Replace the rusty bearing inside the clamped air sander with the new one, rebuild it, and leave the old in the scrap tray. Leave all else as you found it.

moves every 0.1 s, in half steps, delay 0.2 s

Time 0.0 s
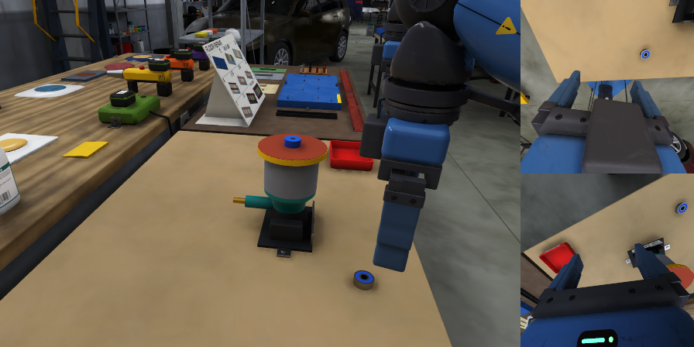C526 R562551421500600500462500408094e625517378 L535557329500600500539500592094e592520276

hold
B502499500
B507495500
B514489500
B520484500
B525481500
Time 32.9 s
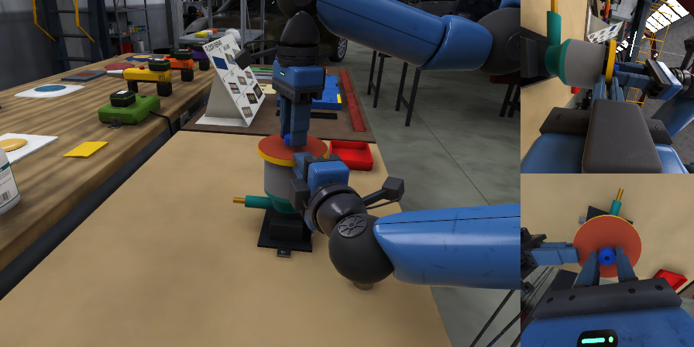C526 R514558400500600500469500595027e592515397 L517562387481500598500400500010e589523295

hold
hold
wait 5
R500502500500454500500
R500500500500408500500
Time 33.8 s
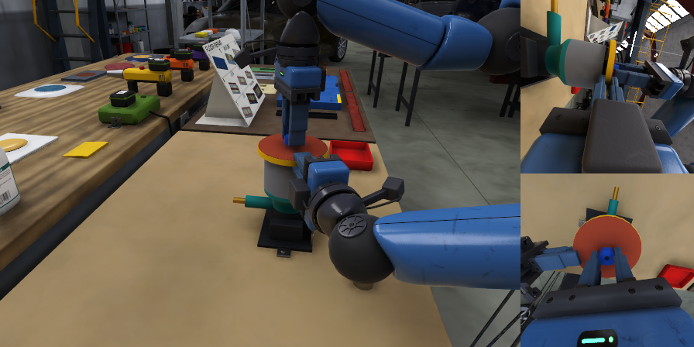C526 R514558400501600500476500597027e592515397 L517562387481500598500400500010e589523295

R500500500500394500500
R500500500500394500500
R500500500500394500500
R500500500500394500500
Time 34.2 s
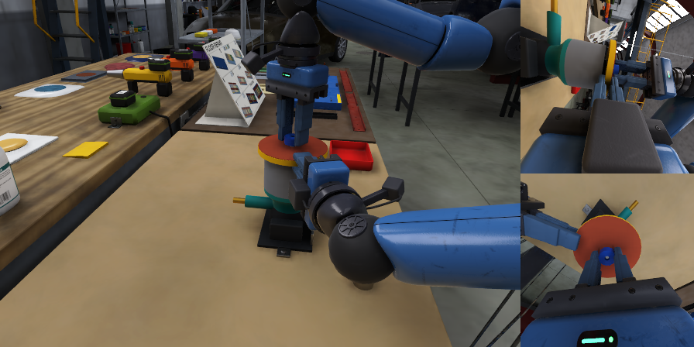C526 R514558400500600500422500562027e592515397 L517562387481500598500400500010e589523295

R500500500500394500500
R500500500500392500500
R501500498500392500500
R501500498500394500500
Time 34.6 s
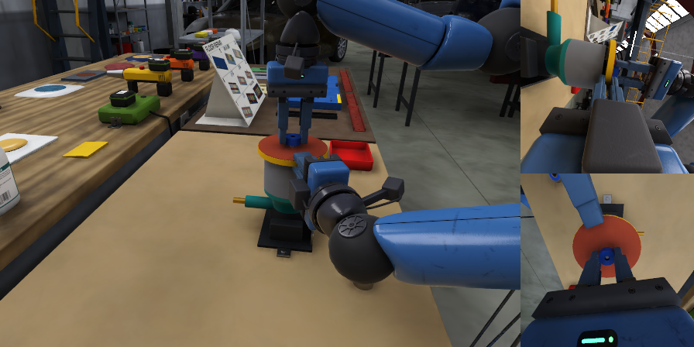C526 R514558400500600500401500486027e592515397 L517562387481500598500400500010e589523295

R501500498500394500500
R503500500500392500500
R503500500500392500500
R503500500500394500500
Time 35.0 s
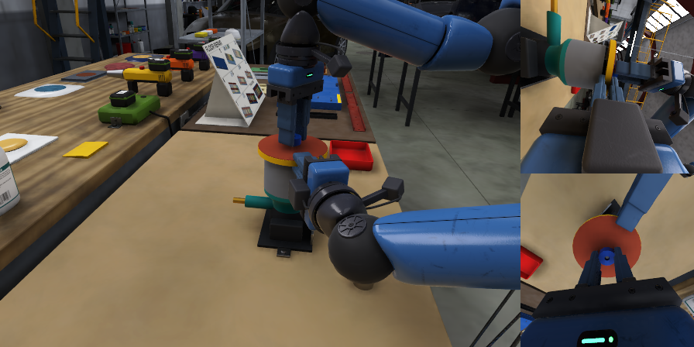C526 R514558400500600500443500418027e593515397 L517562387481500598500400500010e589523295

R503500500500394500500
R502500501500392500500
R502500501500392500500
R502500501500394500500
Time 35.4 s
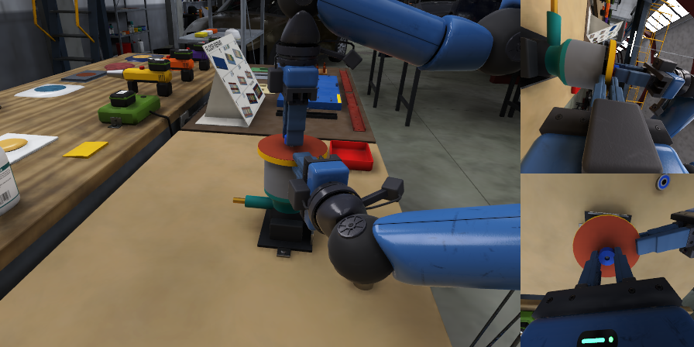C526 R514558400500600500522500402027e593515397 L517562387481500598500400500010e589523295

R502500501500394500500
R502500501500394500500
R502500501500394500500
R502500501500394500500
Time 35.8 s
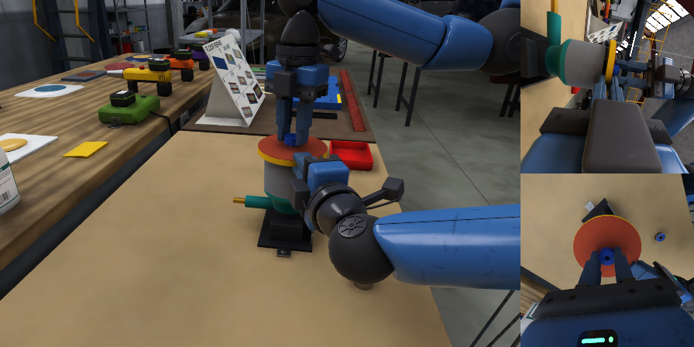C526 R514558400500600500586500449027e593515397 L517562387480500598500400500010e589523295

R502500501500394500500
R502498501500394500500
R502498501500396500500
R500498500502396501500
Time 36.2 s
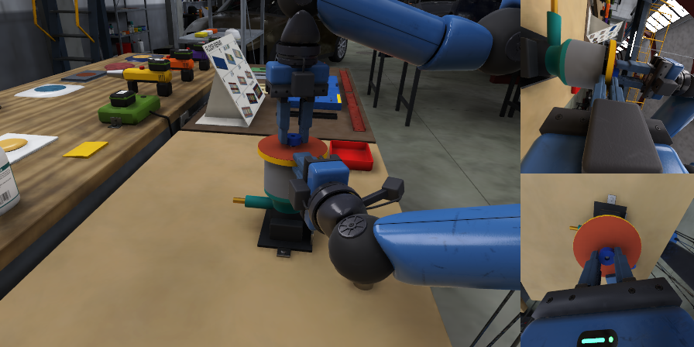C526 R514558400500600499596500528027e593515397 L517562387480500598500400500010e589523295

R500496500502396501500
R500496500500404500500
R500498500500440500500
R500498500500480500500
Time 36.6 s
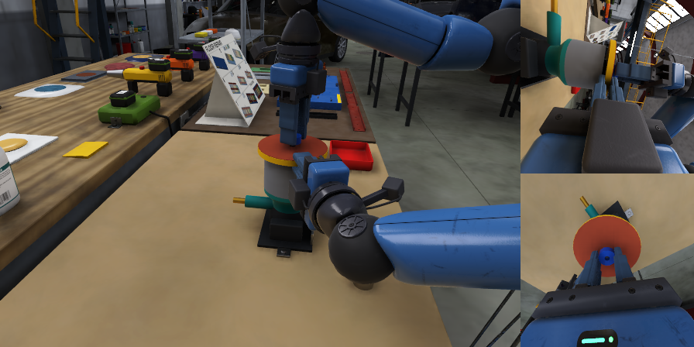C526 R514558400500600500547500588027e593515397 L517562387480500598500400500010e589523295

hold
hold
R502482501
R499466507500504500500
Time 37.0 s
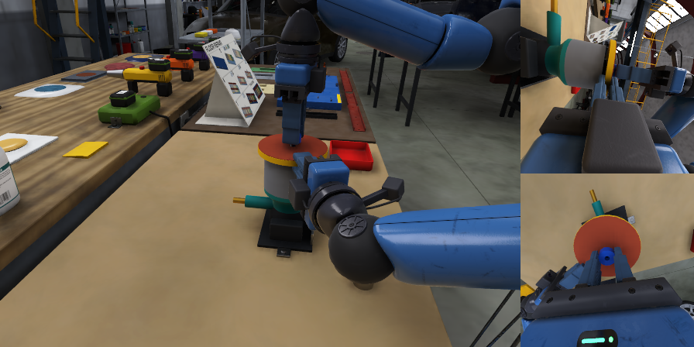C526 R514557400500600500531500595027e592515397 L517562387481500598500400500010e589523295

R497472534500524500500
R495486564500548500500
R493502586500562500500
R490516592500570500500
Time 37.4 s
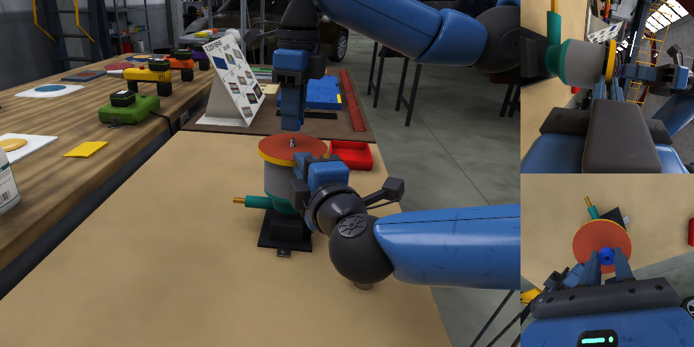C526 R514552405500600500544500590027e591514398 L517562387481500598500400500010e589523295

R493526579500574500500
R495530561500578500500
R497534547503578500500
R496538539503578500500 L501496498
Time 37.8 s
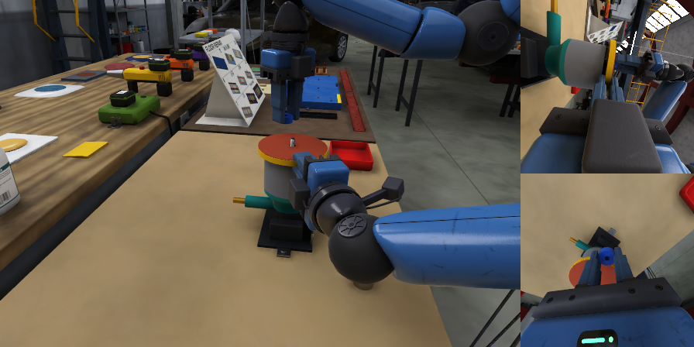C526 R512557424500600499584500554027e589513405 L517562387481500598500400500010e589523295

R496544533500578500500 L501482498
R498552527499570502500 L500466500
R500566521502544501500 L500454500
R500576516 L500446497
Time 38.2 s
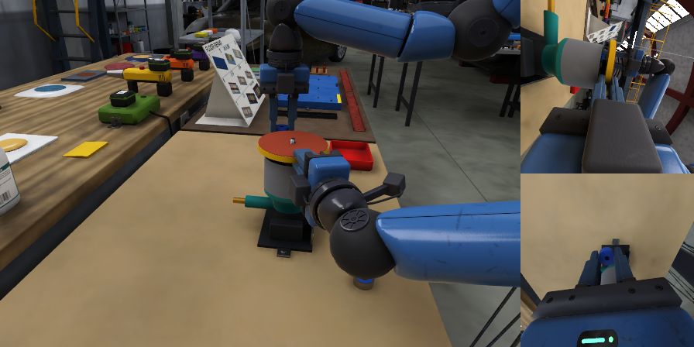C526 R511566432500600499600500497027e587511408 L517559387480500598500400500010e590523295

R499580507 L495448490
R500582500 L487454478502496501500
R500582500 L468472454502490501500
R500578500 L452492433503486500500
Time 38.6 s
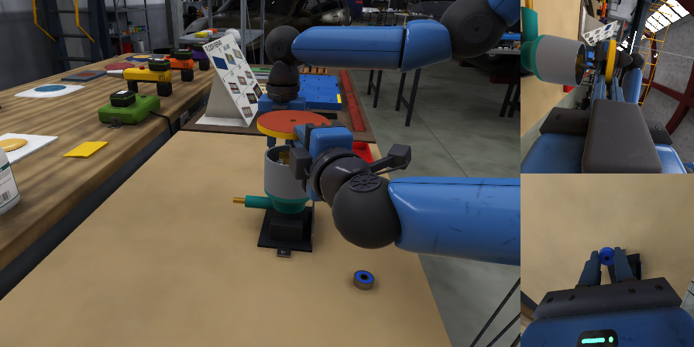C526 R511584435500600500599500484027e586510410 L516548386480501598500400501010e594522293

R500562500 L444506421501484498500
R500544500 L444516418500482500500
R500530500 L444530421502482501500
R500520500 L447544426502484501500
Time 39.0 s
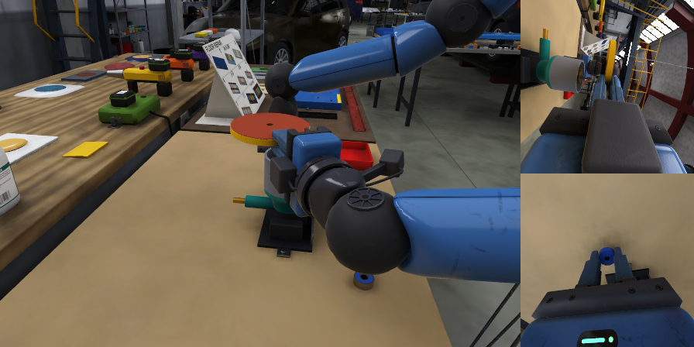C526 R511599435500600500599500484027e580507412 L505548371470500595500400500010e596522293

R500508500 L452558433500486500500
R500502500500500500511 L454566437500486500500
R501500498 L456572441500488500500
L460574445500488500500
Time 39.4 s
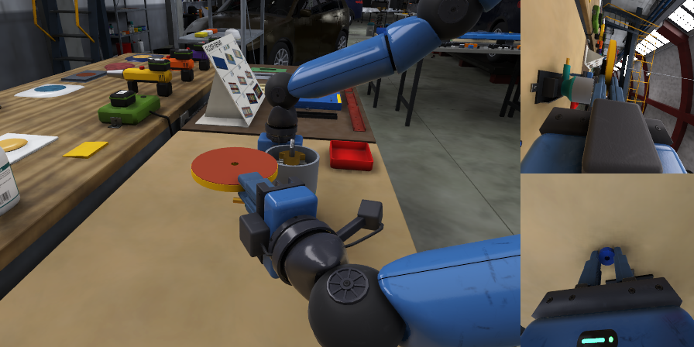C526 R511603435500600500599500485027e577504413 L494558355459500591500400500010e591523296

L463570448498488499500
L466562453498490499500
L475546465500492500500
L485530477
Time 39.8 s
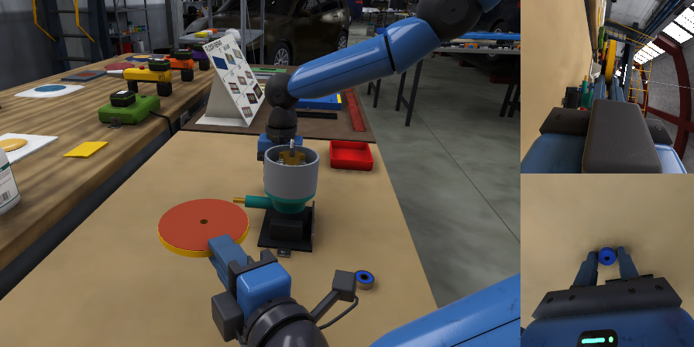C526 R511603435500600500599500485038e577504413 L485574342451500587500400500010e577522296

L493514489500498500500
hold
hold
hold
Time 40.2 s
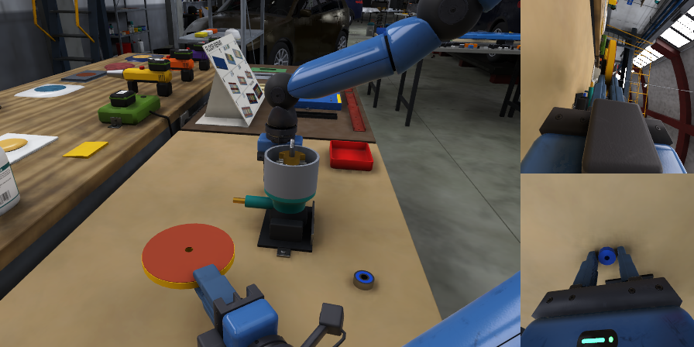C526 R511603435500600500599500485038e577504413 L482580338448500586500400500010e565520293

hold
hold
R500480500
R500456500
R501432496
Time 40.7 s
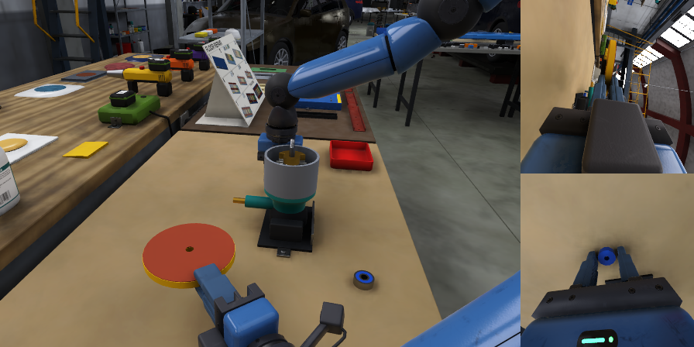C526 R511603435500600500599500485038e577504413 L482580338449500586500400500010e565520294

R501412490500500500495
R497404476500492500500
R491404458498484499488
R487412441498478499500
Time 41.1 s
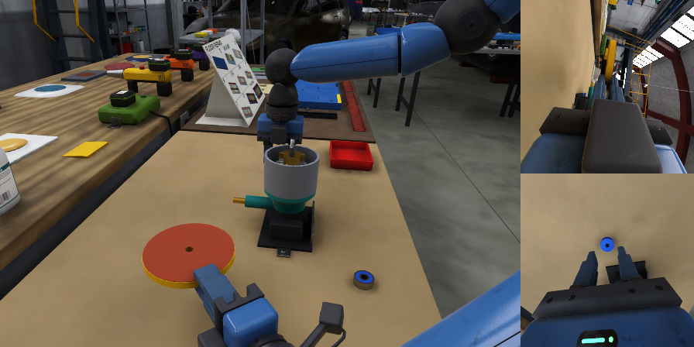C526 R511589434500600500599500484038e585510410 L482580338449500586500400500010e565520294

R486420430500474500482
R484424426500474500500
R484424423498474499487
R482430419498476499500
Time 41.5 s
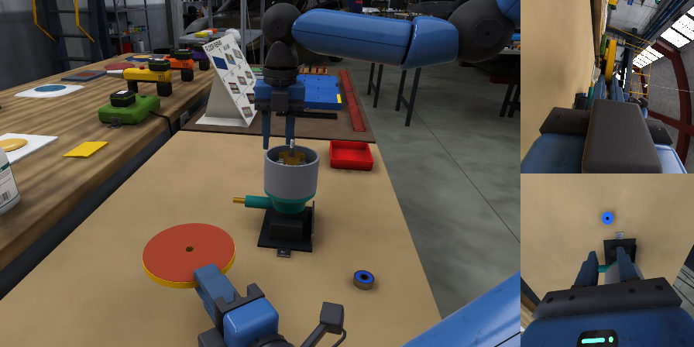C526 R508569422499600500600501500028e587512405 L482580338449500586500400500010e565520294

R482448419500480500500
R485492432
R490536450498498499500
R495554475
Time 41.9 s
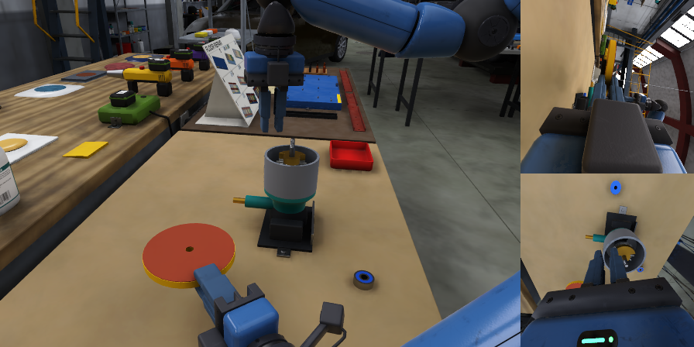C526 R504554405499600500598501518015e583510399 L482580338449500586500400500010e565520294

R498552493
R500540500
R502526501
R502512501
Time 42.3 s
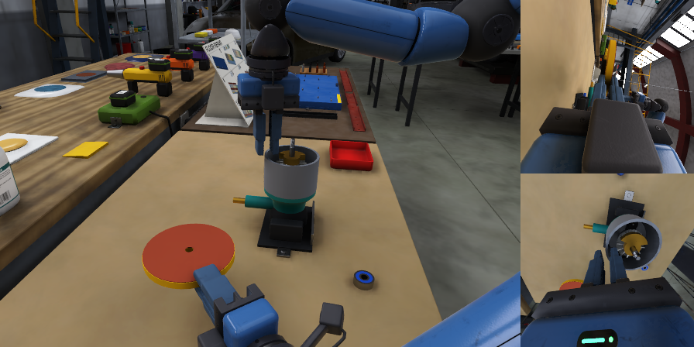C526 R503564398500600500598500519015e582510397 L482580338449500586500400500010e565520294

R503504500500500500485
hold
R500500500
hold
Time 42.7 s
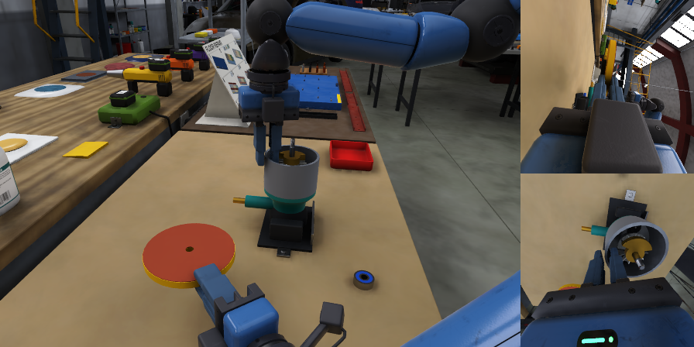C526 R503568398500600499598500519015e583510397 L482580338449500586500400500010e565520294

hold
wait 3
R500492500
R500484500
R500474500
